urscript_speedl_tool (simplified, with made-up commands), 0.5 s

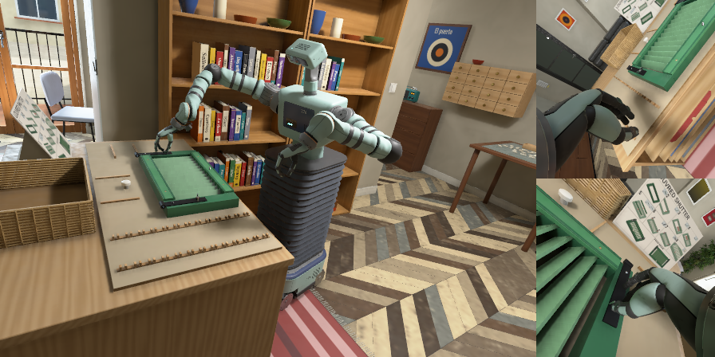R -403 530 1381, 0 100 0, -95 0 -31, 20, tips 16 30 105, 18 76 106, 4 50 107. L 114 409 983, 0 100 0, 94 0 35, 12, tips 12 -27 104, 20 -51 105, 6 -52 105. Base. Camera 600, 5 40 91, 99 -13 0

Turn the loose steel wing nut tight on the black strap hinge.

right: speedl(in_tool([-0.001, 0.001, 0.001, 0.00, 0.01, 0.48]), a=5)
right: rq_move(243)
right: set_thumb([0.011, 0.030, -0.015])
right: set_index([0.000, 0.000, 0.000])
right: set_middle([0.000, 0.000, 0.000])
left: speedl(in_tool([0.000, 0.000, 0.000, 0.00, 0.00, 0.00]), a=5)
left: rq_move(218)
left: set_thumb([0.000, 0.000, 0.000])
left: set_index([0.000, 0.000, 0.000])
left: set_middle([0.000, 0.000, 0.000])
set_base([0.000, 0.000, 0.000])
